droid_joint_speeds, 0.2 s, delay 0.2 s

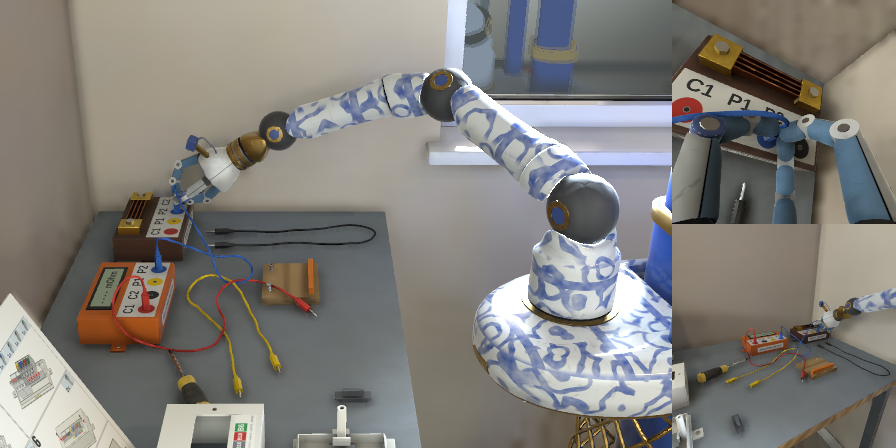R joints 73 69 55 66 -45 14 80, 664 -488 81, 79 -24 -56, -30 -95 -1, 2, tips 0 -14 133, 3 2 132, -7 6 131. Torso joints 455. Base. Camera 759 1197 833, -22 -87 -44, -97 24 1

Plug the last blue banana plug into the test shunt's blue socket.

[0.01, -0.08, 0.02, 0.03, 0.04, 0.04, 0.01, 0.99, 0.000, 0.000, 0.000, 0.000, 0.000, 0.000, 0.000, 0.000, 0.000, 0.001, -0.001, 0.001, -0.01]
